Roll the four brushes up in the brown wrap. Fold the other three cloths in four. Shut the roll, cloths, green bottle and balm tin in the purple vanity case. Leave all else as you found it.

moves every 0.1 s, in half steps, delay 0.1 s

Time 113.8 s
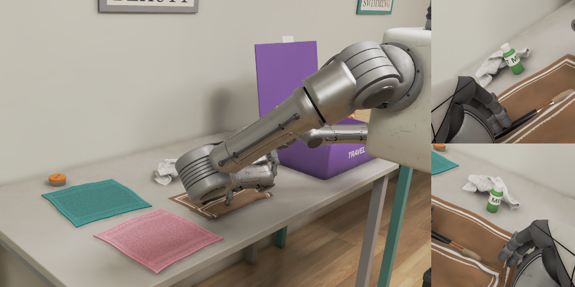C519 R547657630489596476430510571064t512511634i525591635m507591635r488591632e660610634 L514665602497598517569515429039t513482636i525427635m507426635r489426631e499604494

R506496508499500497500 L512490508489500490500t502491499
R504496508497500497500 L517490512480500485500e488474542
R502496507497500497500 L520492515475500479500e488468555
R502498507497500497500 L520492515472500476500
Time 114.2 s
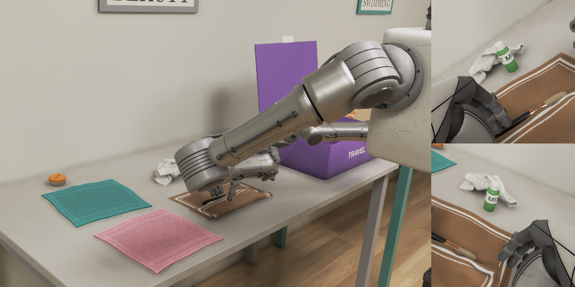C519 R548656631490596474430512571064t512511634i525591635m507591635r488591632e660608635 L517663604507600505570499428030t515473635i525427635m507427635r489426631e497600501

R503498505497500497500 L517492512473500479500t500499500
R503496503499500497500 L514494509478500482500
R502498501499500497500 L509496505487500489500
R501498498 L504500501
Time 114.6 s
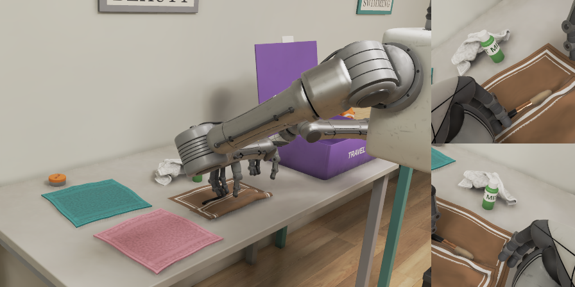C519 R548656633493596472431515570064t512511634i525591635m507591635r488591632e659607636 L521662606520597489569478430030t515473635i525427635m507427635r489426631e497596509

L501502498
L501506498
L501510498
L501510498
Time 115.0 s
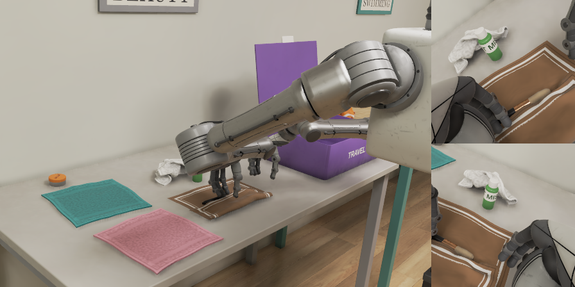C519 R548656632493596472431515570064t512511634i525591635m507591635r488591632e659607636 L521664606520597489568478430029t515472635i525427635m507427635r489426631e498596510

L501508498
L501506498
hold
hold
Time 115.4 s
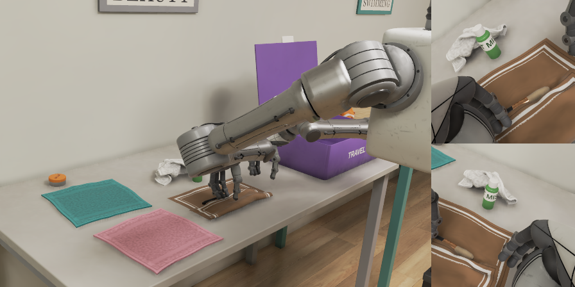C519 R548656632493596472431515570064t512511634i525591635m507591635r488591632e659607636 L521665606520597489568478430029t515472635i525427635m507427635r489426631e498597510

hold
hold
hold
L501500496
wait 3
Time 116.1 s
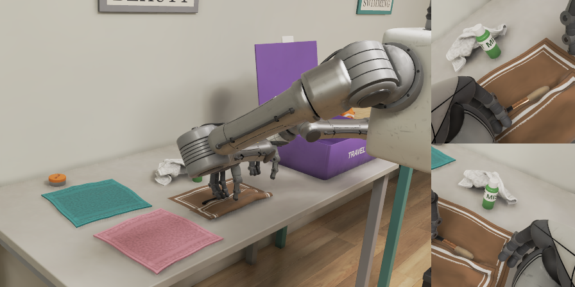C519 R548656632493596472431515570064t512511634i525591635m507591635r488591632e659607636 L521666606520597489568478430029t515472635i525427635m507427635r489426631e498597509

Li500499500
hold
L498498499
L496498501m500500501
L494500504
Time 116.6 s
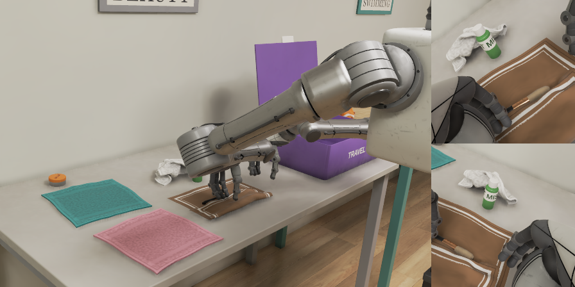C519 R548656632493596472431515570064t512511634i525591635m507591635r488591632e659607636 L520666606520597489568478430029t515472635i525427635m507427635r489426631e498597510

L494500506
L491500508m500498500
L489500509
L489500509
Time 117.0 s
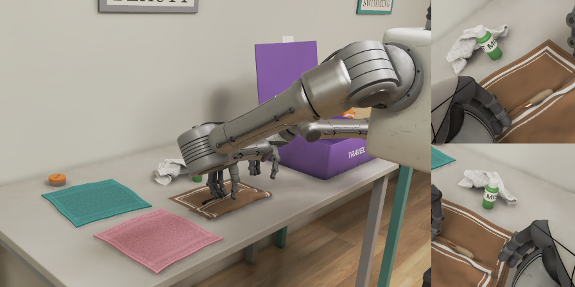C519 R548656632493596472431515570064t512511634i525591635m507591635r488591632e659607636 L518666608520597489568478430029t515472635i525426635m506428635r489426631e498597511

L491500508m500497501
L492498506
L494498504m500499500
L497498503
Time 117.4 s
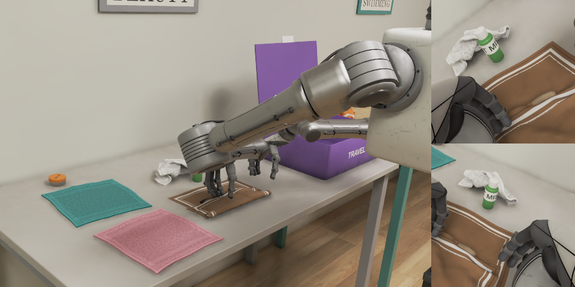C519 R548656632493596472431515570064t512511634i525591635m507591635r488591632e659607636 L517666610520597489568478430030t515472635i525426635m507426635r489426631e498596512

hold
Lm500500501
hold
hold
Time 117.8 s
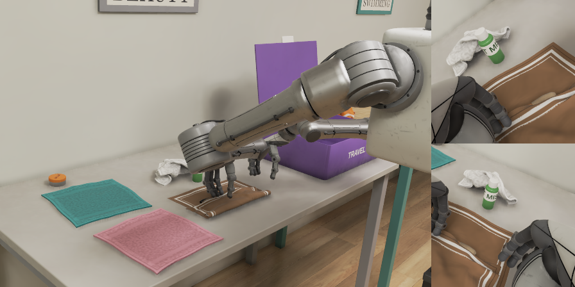C519 R548656632493596472431515570064t512511634i525591635m507591635r488591632e659607636 L516666610520597489568478430030t515472635i525426635m506426636r489426631e499596512

hold
hold
L498500499
L495500503
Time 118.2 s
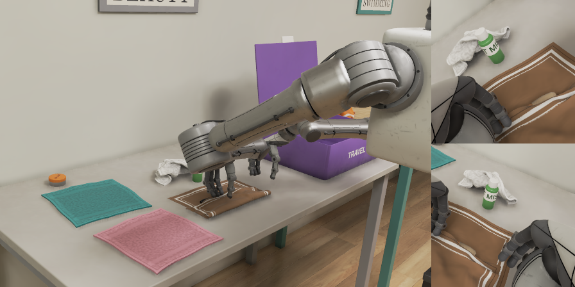C519 R548656632493596472431515570064t512511634i525591635m507591635r488591632e659607636 L516666610520597489568478430029t515472635i525426635m506427636r489426631e499596512

L494500504m500499500
L492500506
L491500508
L491500508e499490515
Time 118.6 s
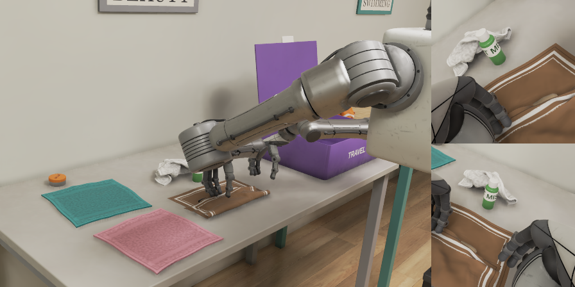C519 R548656632493596472431515570064t512511634i525591635m507591635r488591632e659607636 L514666612520597489568478430029t515472635i525427635m506428635r489426631e499596514

L491500508
L491500508m500497501
L494500504
L495500503
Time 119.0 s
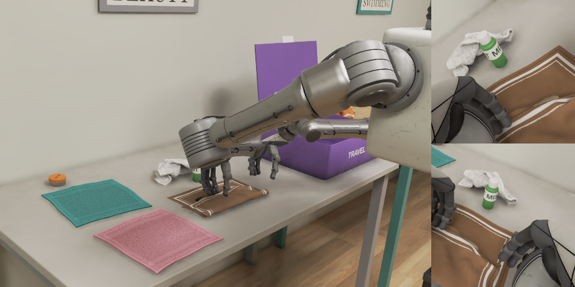C519 R548656632493596472431515570064t512511634i525591635m507591635r488591632e659607636 L513666614520597489568478430029t515472635i525427635m506427635r489426631e499594515

hold
hold
Li501499501m500497501
hold
hold
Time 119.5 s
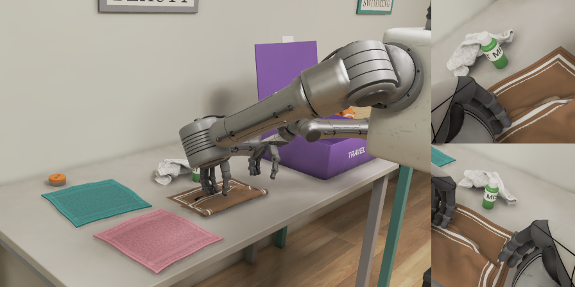C519 R548656632493596472431515570064t512511634i525591635m507591635r488591632e659607636 L512666614520597489568478430029t515472635i525427636m506427635r489426631e499594516

R497498501t500501500i500499500m500499500r500499500 L501494498
R492500504t500502500i500498500m500498500r500498500 L499486497i500498500m500497501
R487500506t500504500m500499500 L496480499
R485500508t501509500i500496500m500498500r500496500 L494478498i499500500m500501500
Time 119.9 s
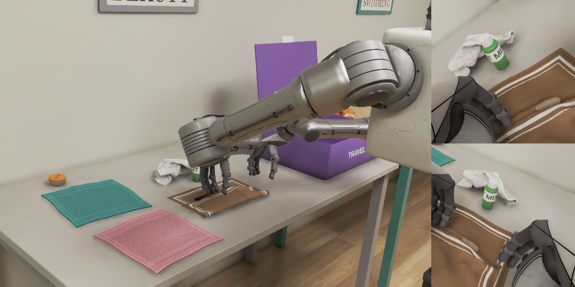C519 R547657634493596472431515570060t512513634i525589635m507589635r488590632e658607636 L512664614520597489568478430031t515472635i525426636m506424636r489426631e498593515

R482500509502500501500t500502500i500497500m500497500r500497500 L490480497
R477500512504500501500t500502500m500498500r500495500 L485482495501500503500t500501500i500499500r500499500
R470500514510500501500t500506500i500495500m500497500 L475486494507500504500m500500499
R465502516515500501500t500502500i500497500e462496500 L467488491510500508500i500500499
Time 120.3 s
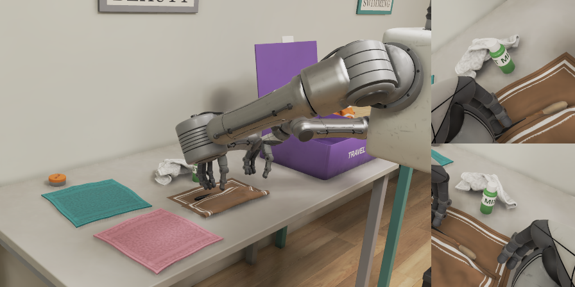C519 R542657637492597475430513571052t513518634i525585635m507587635r488585632e653607636 L508660614518598491569481430031t515473635i525425636m506426636r489425631e496592514

R460502519518498502500t500503500i500496500m500495500r500497500 L458490488512500508500t500502500i500499500m500498500r500498500
R458504518518498502500t500502500i500496500m500495500r500496500 L454490487511500510500t500501500m500499500r500499500
R458504518518500504500i500496500m500495500r500496500 L454494487511500510500t500502499i500498500m500498500r500499500
R461506517518500504500t500501500i500499500m500499500r500496500 L453496489513500511500t500501500m500499500r500499500
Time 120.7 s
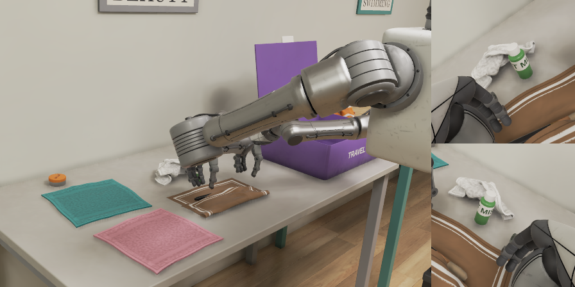C519 R533658642492599487430503571043t514522634i525580635m507581635r488581632e645607635 L499659612512599499570491429034t514474634i525424636m506424635r489424631e494592507

R460510521517500506500t500506500i500497500m500499500 L449504490515500513500
R460514521515500505500t500501500m500497500r500497500 L446512491515500513500e499510477
R465516516513500504500t500501500i500499500m500499500 L452516493513500513500e502512482
R472512514511500504500t500505499i500497500m500497500 L462516494511500512500e505514485
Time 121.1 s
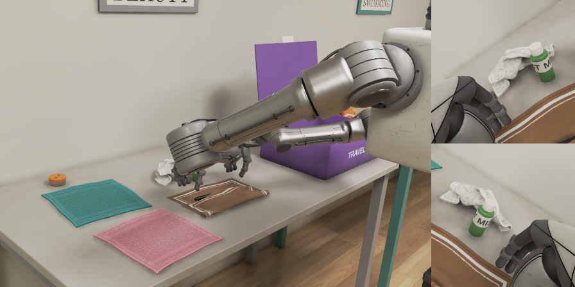C519 R525661647489599498430494571038t514524634i525577635m507579635r488577632e637608632 L487661611503600509570504428035t514475634i525424635m506423635r489423631e493594501

R485506508t500501500i500499500 L481510494
Rt500502500i500498500m500499500 L495502496503498503500
Rt500498500i500501500m500499500 L503498499
Rt500499500
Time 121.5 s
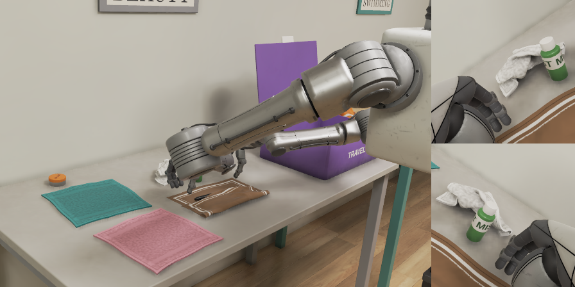C519 R522662648488599501430491571034t515526634i525576635m507577635r488577632e636609631 L484663611499599512570509429035t514475634i525424635m506423635r489423631e493595500

hold
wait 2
L502498501
hold
hold
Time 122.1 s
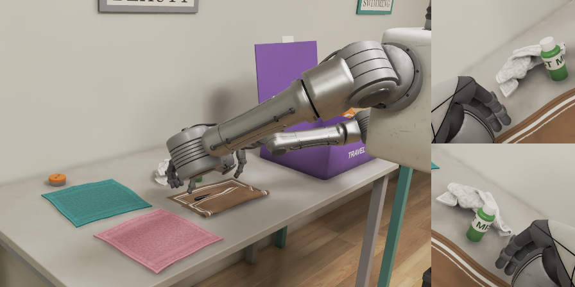C519 R522662648488599501430491571035t514525634i525577635m507577635r488577632e636609631 L484663611499599512570509429035t514475634i525424635m506423635r489423631e494595500

hold
R500512500499502497500t500499500m500501500r500501500 L494510500499500497500t500501500i500499500m500499500r500499500
R497526503495502496500 L489524503496500494500
R497528503495500496500 L489528501
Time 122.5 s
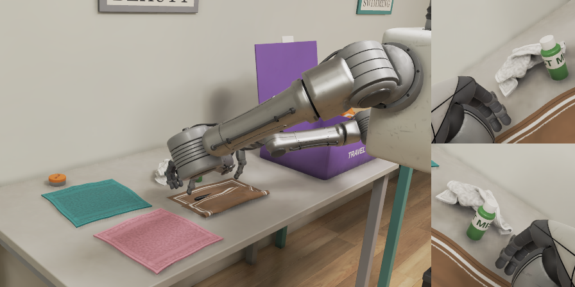C519 R522665648490599499430494571036t514525634i525577635m507577635r488577632e634609630 L483665611501599510570506429037t514476634i525423635m506423635r489422631e494595501

R499522502497500497500 L496522501499500497500
R503516499 L499516497
R503512497 L501512498
R503510499 L503510499
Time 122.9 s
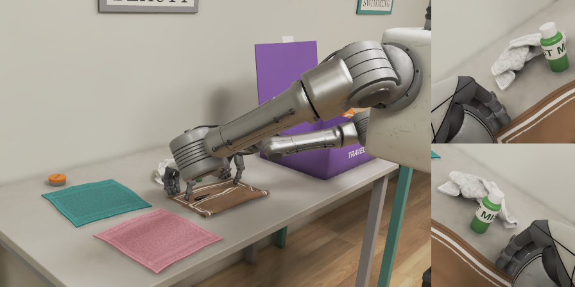C519 R522669648491600497430496571037t514525634i525577635m507578635r488578632e633610629 L482669612503600510570505429037t514476634i525423635m506422635r489422631e495597502

R501506498 L503508499
R501504498 L503506499
R500504500 L503508499
Rt500499501
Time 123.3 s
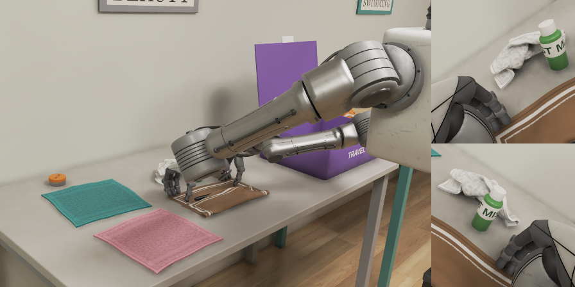C519 R522670648491600497430496571036t514525634i525577635m507578635r488578632e633610629 L482670612503600509570505429037t514476634i525423635m506422635r489422631e496597502

hold
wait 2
R503506499t500501500r500499500 Li500501500m500501500r500501500
Ri500499500m500498500r500498500 Lt500499500m500502500r500502500
Rt500504499m500499500r500496500 Lt500496500i500502500m500501500r500505500
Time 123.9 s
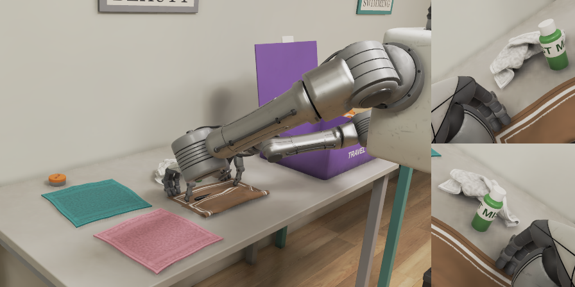C519 R522670648491600497430496571036t514525634i525576635m507577635r488576632e633610629 L482670612503600509570505429036t514476634i525423635m506424635r489423631e496597503

R503506499t501509498i500496499m500498499r500495500 Lt501491498i500504499m500502499r500506500
Rt501517496i499491498m500496499 L503508499501500503500t500497500i500502500m500502500r500501500
R503504499501500503500t501517496i499491498m500496499 L503506497t500495499i500503500m500502500r500502500
Rt501519494i499489497m500494498r500499500e501498503 Lt500503501i500499501m500500501r500501500
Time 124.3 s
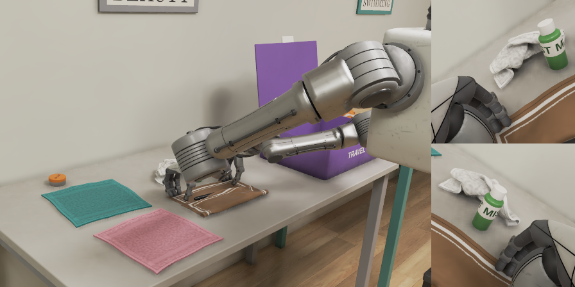C519 R522671648491600498430495571016t517539631i524569634m507573634r488572632e633611629 L482670611502600509570505429028t515471633i525426635m506426635r489426631e496598502

R505500497502500501500t501516494i499490497m500493498r500497500 Lt500499501i500503500m500503500r500503500
Rt500512496m500494499 L503506497501500503500t500499501i500503500m500504500
Rt499507498i500495499m500495500r500496500 Lt500498500m500502499r500503500
R501498498501500503500t499506498i500494499m500496500r500496500 L503506497t501486497i499509498m500504499r500505500
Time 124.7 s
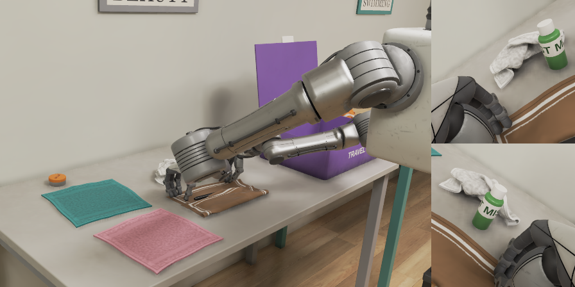C519 R523671648491600498430495571000t519551627i523562632m507566633r488569632e634610629 L483670611502600510570506429023t515469634i525429635m506429635r489430631e496598502

R501498498t499507498i500492499m500496500r500496500 L503506497502500501500t500501500i500501500m500501500r500501500
R503500497t499508497i499492498m500496500r500496500 Lt500500501i500502500m500504500r500502500
Rt497484507i501507503m500504503r500498500 L503502497503500503500t499502502i501501501m500504501r500503500
R503498497t497485506i501503502m500502503
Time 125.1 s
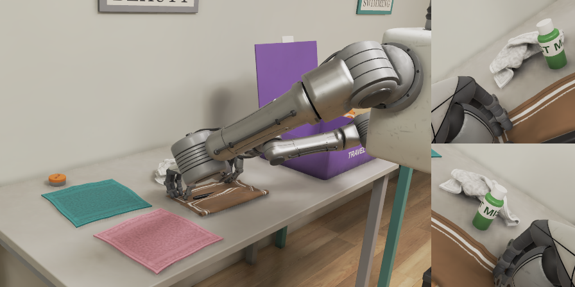C519 R523671648490599499430493571000t519550629i524562634m507562633r489564632e634611629 L483670611501599511570507429014t517463633i525433635m506432635r489433631e496599501

Rt498492504i500502501m500503502r500498500 Lt500500501i500504500m500504500r500504500
R503502499502500501500t501511496i499492497m500497499r500496500 L503504497t500499501i500504500m500504500
R504502499t502522491i498487495m500494497 Lt500493498i499505498m500503498r500505500
Rt502522490i499488495m500493497 L503506497t501483494i498510496m500506498r500505500
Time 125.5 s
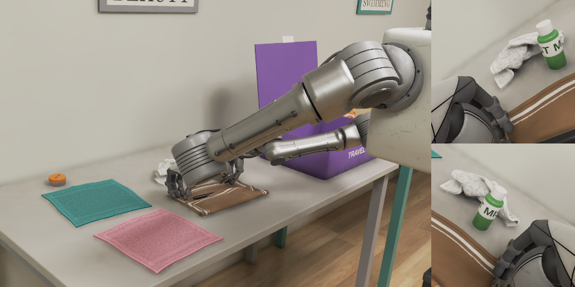C519 R523671647489599500430493571000t519550631i524560633m506561633r489561632e635611629 L483670611500599511570508429005t517459633i525438635m506437635r489438631e496599500

R503500499t501516493 L503504497502500501500t502475489i498514494m500508496
Rt501514493 Lt499506503i501498502m500501502
R503498497t501514493i498489496r500499500 L503500497t499507504i501499502m500501502r500504500
Rt501514493m500498500 Lt499505503i500501501r500505500
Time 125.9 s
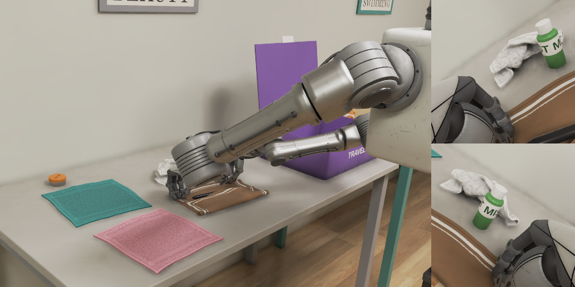C519 R523671647489599500430493571000t519552630i525561634m507558632r489560632e635611629 L483671611500599512570509429000t518454633i525440635m506443634r489442631e496599500

Rt498491505i500502502m500502503r500497500 Lt500501502i500504501m500502502r500505500
Rt498493505i500500502m500500503r500495500 Lt500500501i500505500m500503501r500504500
R501500498t499495503i500498501m500499502r500494500 Lt500499501i500506500m500504501
Rt500501501i500495500m500497501r500494500 Lt500497500i499507498m500505500
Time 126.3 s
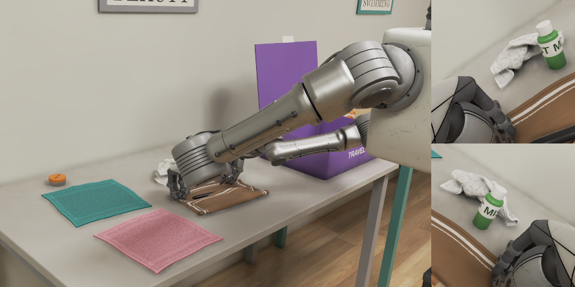C519 R523670647489599500430492571000t518548634i525561636m507558635r489555632e635611629 L483670611500599512570509429000t518454634i526443636m506445635r489448632e496599500

Rt500502501i500494500m500496501 Lt501496500
Ri500494500m500496501 Lt501493498i498506498m500502499
Ri499492499m500495500 L503506497500500500500t502482493i497512496m500505497
R503506499500500500500t501507498m500498499 Lt503473487i495518493m499507496
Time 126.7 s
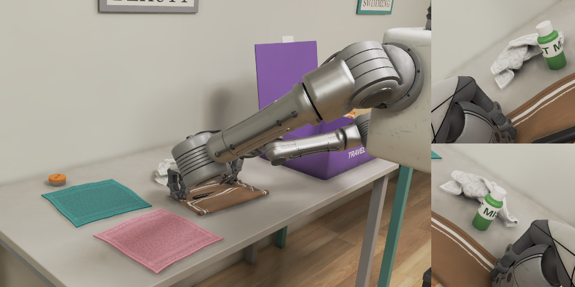C519 R523670647489599500430492571000t518547635i526558637m507555636r489551632e635611629 L483670610500599512570509429000t518453634i526444636m507447635r489448631e496599500

Rt502519493i497488495m499495497 Lt503472487i495519492m499508496
Rt504530488i496484493m499492496 Lt503473487
Rt504532486i495483492m499492496 Lt503475488
R503504499t504532486m500492496 Lt503475487
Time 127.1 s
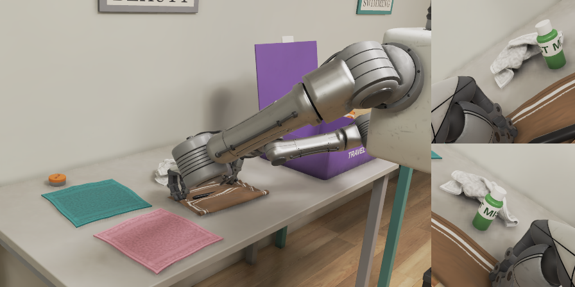C519 R523670647489599500430492571000t518550635i529552635m506551634r489551632e635611629 L483670610500599512570509429000t519450633i527445636m506451633r489448631e497600500

R501500498t504531486 L503500499t503475488
R501494498t503529486i492487494 L503494499t503475488
R501488498t503529486 L503488499t503475488
R503482499t503529486 L503482499t503474488e492486506
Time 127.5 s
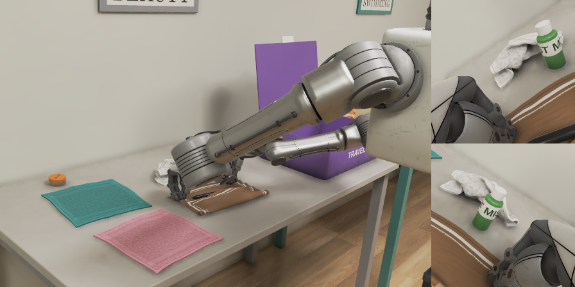C519 R523670647489599500430492571000t519551635i529552635m507550634r489551632e635611629 L483670610500599512570509429000t518450634i526445636m506451633r489448631e496599499

R503480499t503529486i492486494 L501480498t503474488i494519492
R503484499t503529487 L501482498t503474487
R503490499t503529487 Lt499504501i498503499m501495502r500498500
Rt499495500i496502500m500505501r500504500 Li499501500r500496500
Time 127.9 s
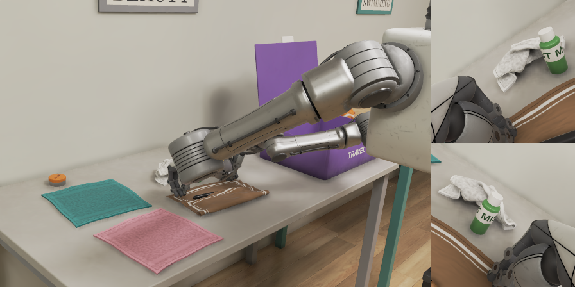C519 R523667647489599500430492571000t519551634i529553635m507550634r489551632e636610630 L483667610500599512570509429000t518451634i526444636m506450634r489448631e495597499

Li499501499
Lm500497501r500498500
Rt500498500i499500500m500504502
Rt500500499m500503502 Lm500496501
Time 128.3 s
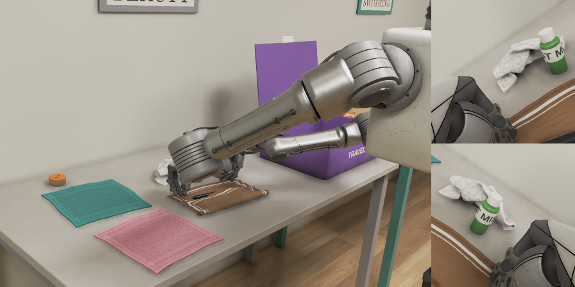C519 R523667647489599500430492571000t518545635i525554636m506554634r489555632e636610630 L483667610500599512570509429000t518453635i526444636m506449634r489445631e495597499

Lt500502500i500500499
hold
Rt501504499i500500499m500499500 Lt500500499m500499501
Rm500499499 Lt500498499
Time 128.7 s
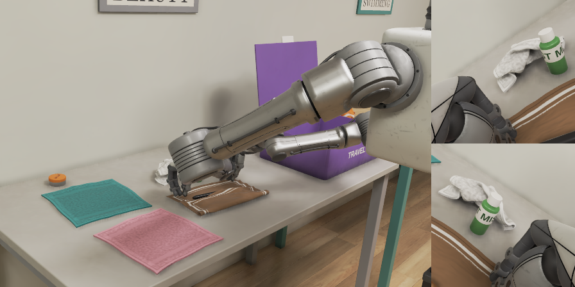C519 R523667647489599500430492571000t517544634i525554635m506555635r489555632e636610630 L483667610500599512570509429000t517456635i525446635m506445636r489445631e495597499

Li500499500m500501500
Rt501503499i501502500 Lt501497499
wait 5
Li501498500
Rt501503498
Rt501502498 Lt500498498
Rt501503498m500499500
Rt501504499 Lm500501499
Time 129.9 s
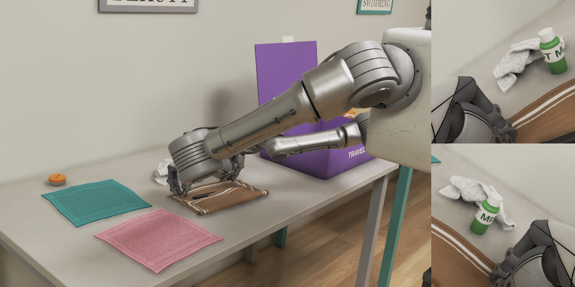C519 R523667647489599500430492571000t517543634i525553635m506554635r489555632e636610630 L483667610500599512570509429000t517456634i526446635m506445635r489445631e495597499

Ri501505501 Lt501497499i501496501
Rt501503499i502507502m500501500r500501500 Lt500498500i502494502r500499500
R500498500498500499500t500500499i501504500 L500496500498500499500t500500499i502492502m500499500
R500498500496500499500t499495500i502510502m500505501r500504500 L500496500497500497500t499506500i501492500m500495500r500495500
R498498499495500496500t499492501i501506500m500506501r500505500 L498498499497500495500t499508500i500492500m500494500r500494500
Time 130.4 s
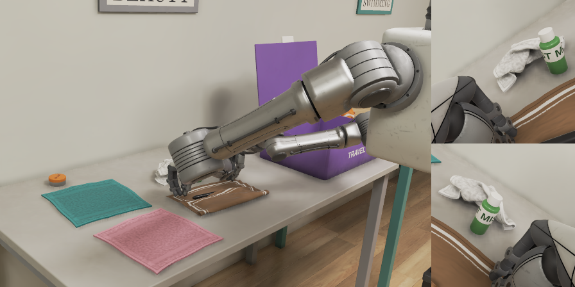C519 R523667647489599499430493571000t517544633i526555636m506555635r489556632e635610630 L483667611500599511570508429000t518456633i527442637m506445635r489444631e494596500

R499498502495500496500t499495501i500508500r500505500 L498498499496500494500t499506501i499496499
R497496501495500496500i499505499m500503500 L497498501496500494500m500496501r500497500
R500498500495500496500t500498500m500503499r500503500 L499498502496500494500t499504501i499497500m500494501r500495500
R500498500495500496500i500503500m500503500r500503500 L499498502496500494500i499496499
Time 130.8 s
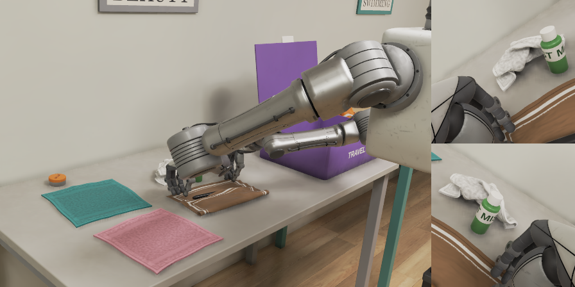C519 R522667647493600495430498571009t516537634i526564636m506561635r489562632e634608631 L483667611505600508570502429010t516464634i526436636m506438635r489437631e494594502

R500498500495500496500t500497500i500503500m500504500r500504500 L498498499496500494500m500496500r500496500
R497498501495500496500m500503500 L498498499t500502500i500498500m500498500
R497498501497500497500t500497500i499503499m500504500r500504500 L498498499497500497500t500502500i500498500m500497500r500497500
R500498500497500497500 L497498501496500494500i500498500
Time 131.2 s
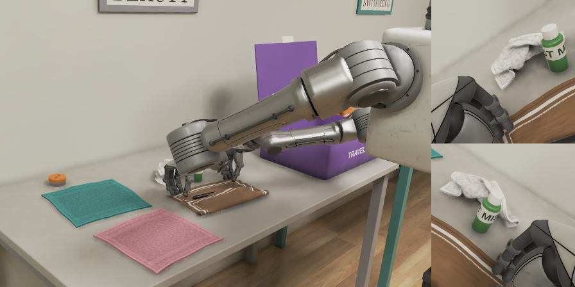C519 R522667648495600491430503571015t516535634i526567636m506565635r489566632e632607631 L482667611508600506570499429017t516467634i525432636m506434636r489433631e493593503

R500498500497500497500t500498500m500504500r500503500 Lt500502500i500497500m500497500r500496500
R500498500496500499500i500502500r500502500 L500498500497500497500
R501498498498500499500t499497500i500503500m500504500r500504500 L501500498t500503500i500498500m500497500r500497500
R503500499t499493500i500507500m500506500r500507500 Lt499506500i500495500m500494500r500495500
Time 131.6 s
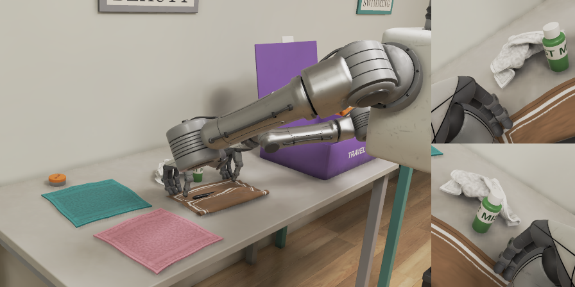C519 R522667648497599489430505571020t516533634i525569635m506569635r488569632e631606632 L482667611511599503570494429022t515469634i525430636m506430636r489429631e493592505

R503502499t498491500i500509500m500509500r500509500 L501502498t499508500i500492500m500491500r500492500
R503506499t499492500i500508500m500508500r500508500 L501504498
R501508498t499495500 L503508499
R501510498 L503510499
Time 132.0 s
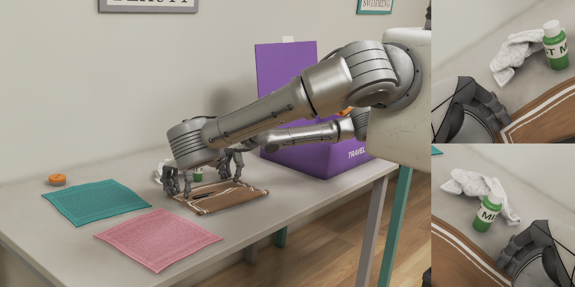C519 R522668648497599489430506571039t514524634i525578635m506579635r488579632e631607631 L482668611511599503570494429038t514476634i525422636m506421636r489421631e493592505

R503510499 L501510498
R503510499 L501508498
L503506499
R503504499
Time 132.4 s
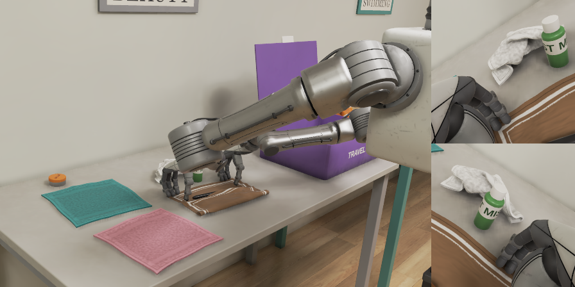C519 R522670648497599489430505571041t514522634i525579635m507579635r488580632e630608630 L481670611511599503570495429039t514477634i525421636m507422635r489421631e494593505

R503504499498500499500
Rm500501501
Rt500501500r500499500 Li500501500m500500501r500501500
Rm500500501
